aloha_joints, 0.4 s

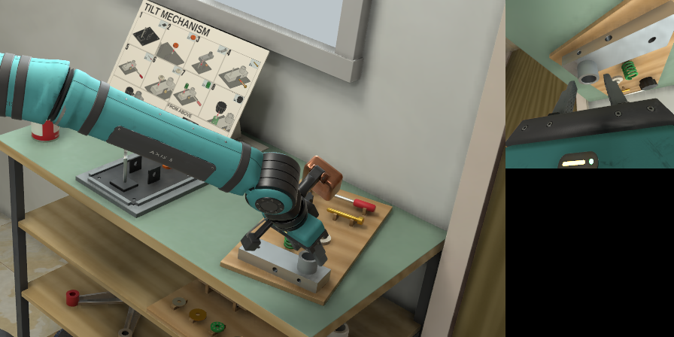R joints 51 -7 120 29 43 -55, 492 -411 77, 53 -13 -84, 23 97 0, 50. Camera -688 -955 962, 75 44 -49, 55 -83 10
[0.887, -0.130, 2.099, 0.509, 0.755, -0.954, 0.46]

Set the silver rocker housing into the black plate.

[0.887, -0.118, 2.129, 0.532, 0.718, -0.986, 0.46]
